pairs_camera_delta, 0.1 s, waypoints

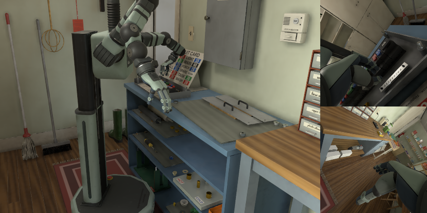R -4 -4 959, -1 94 33, 70 25 -67, 81, tips 13 -10 103, 18 89 104, 3 90 105, -11 90 102. L 33 -244 2099, -4 96 27, 90 -8 42, 15, tips 12 -25 104, 20 -52 105, 6 -53 105, -8 -34 52. Base. Camera 566, 1 -94 -33

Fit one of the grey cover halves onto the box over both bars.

R: position x=+0 y=+1 z=+0 rotation rx=+0.1 ry=-0.4 rz=-0.1 | L: position x=+0 y=-19 z=-7 rotation rx=+0.0 ry=-0.2 rz=-0.3 grip=-1 thumb thumb_x=+0 thumb_y=+0 thumb_z=+0 index index_x=+0 index_y=+0 index_z=+0 middle middle_x=+0 middle_y=-1 middle_z=+0 ring ring_x=+0 ring_y=+0 ring_z=+4 | base forward=+0 left=+0 turn_left=+0.0
